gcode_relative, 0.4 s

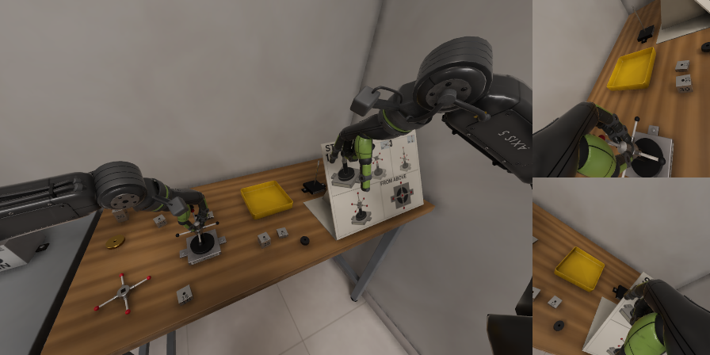R 394 -296 1124, 0 0 -100, 100 0 0, 72, tips 15 -12 123, 15 105 124, 6 44 74, -10 41 67, -22 39 59. L 482 66 964, 0 0 -100, -77 64 0, 8, tips 16 -35 124, 24 -58 124, 7 -60 125, -9 -40 58, -21 -40 52. Base. Camera 107 -25 1341, 80 -22 -56, -27 -96 0

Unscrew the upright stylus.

T1 G91 G1 X0.1 Y-0.3 Z-0.1 A0.0 B0.0 C0.0 S71.7
T2 G91 G1 X0.0 Y-0.8 Z0.1 A0.1 B-0.1 C41.0 S0.0
T2 M100 (thumb) -0.2 0.8 0.6
T2 M100 (ring) -0.4 -0.8 -1.0
T2 M100 (little) -0.7 -1.9 -1.9
